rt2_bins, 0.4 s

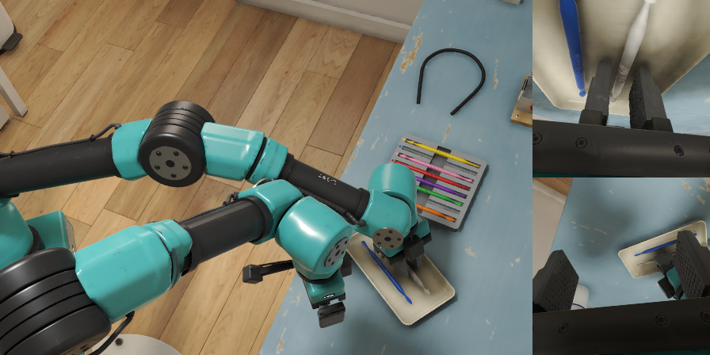R 594 -192 216, 0 0 -100, 0 100 0, 94. L 788 -115 23, 8 -33 -94, 97 26 0, 21. Camera 489 -613 1249, 7 53 -84, 95 -28 -10

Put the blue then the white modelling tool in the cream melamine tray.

0 128 128 128 128 128 128 0 128 128 136 128 128 128 196
